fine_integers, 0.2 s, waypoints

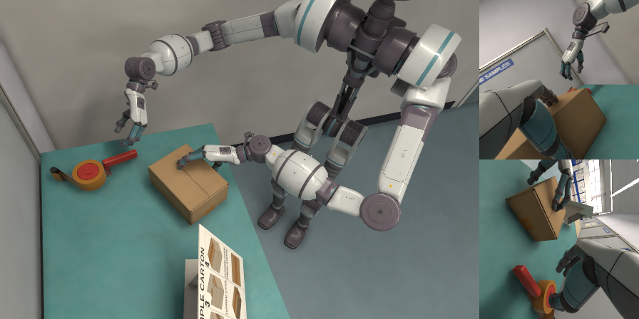R 648 -553 144, 64 -25 -73, 37 93 0, 50, tips 21 23 153, 30 93 155, 6 93 154. L 540 -284 77, 43 -40 -81, -60 54 -59, 119, tips 21 14 152, 30 -130 154, 6 -130 154. Base. Camera 1120 206 1137, -54 -29 -79, -60 79 11
64781,-55318,14425,4497,23504,-1773,4992,2136,2273,15338,3014,9278,15462,568,9333,15438,54003,-28376,7651,-11210,25352,-8244,11900,2127,1361,15162,2980,-12964,15356,579,-13047,15386,0,0,0

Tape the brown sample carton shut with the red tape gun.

66938,-55771,10060,4829,24531,-1564,4013,2188,3182,15238,3014,8672,15412,568,9078,15388,53941,-28338,7054,-11291,25513,-7974,10789,2127,1375,15158,3004,-12653,15485,581,-12349,15486,-6,4,4
